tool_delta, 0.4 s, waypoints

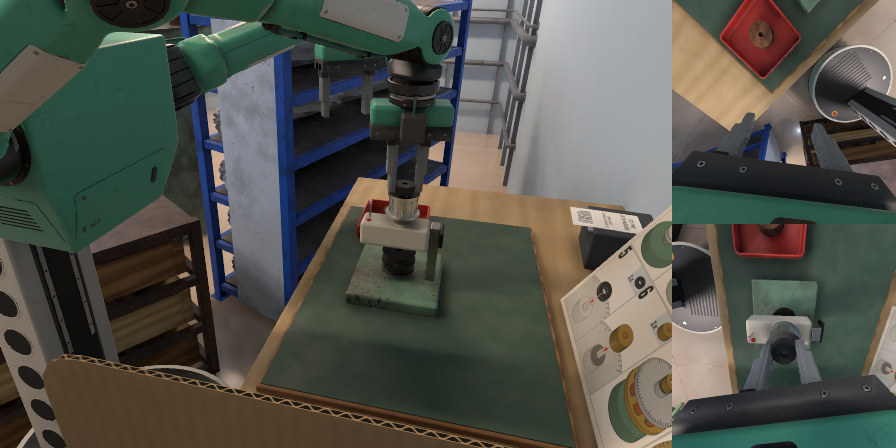R 107 285 671, 0 100 1, 100 0 -4, 29. L 22 242 929, -1 100 0, -94 -1 -35, 72. Camera 476, 1 47 88, 100 -1 0

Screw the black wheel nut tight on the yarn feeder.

R500499500500500546471 L500500500
